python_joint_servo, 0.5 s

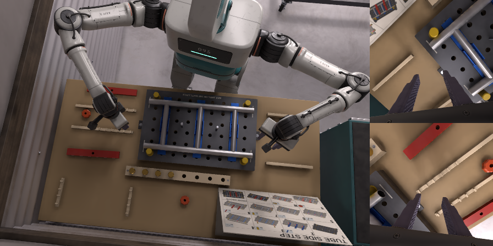R joints 123 48 -125 103 -70 78 80, 454 -258 911, -1 1 -100, -55 -83 0, 50. L joints 116 75 -100 120 103 -99 -155, 360 340 951, 0 0 -100, -34 -94 0, 56. Torso joints 292. Base. Camera 659 95 2110, -23 -8 -97, -30 95 -1
right.servo_j([2.153, 0.834, -2.175, 1.799, -1.214, 1.354, 1.391])
right.gripper.move(0.050)
left.servo_j([2.022, 1.317, -1.751, 2.101, 1.798, -1.736, -2.701])
left.gripper.move(0.056)
torso.move(0.292)
base.move(0.000, 0.000, 0.000)

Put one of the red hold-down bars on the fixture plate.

right.servo_j([1.937, 0.658, -2.143, 1.130, -1.158, 1.401, 1.575])
right.gripper.move(0.053)
left.servo_j([2.022, 1.317, -1.751, 2.100, 1.800, -1.737, -2.701])
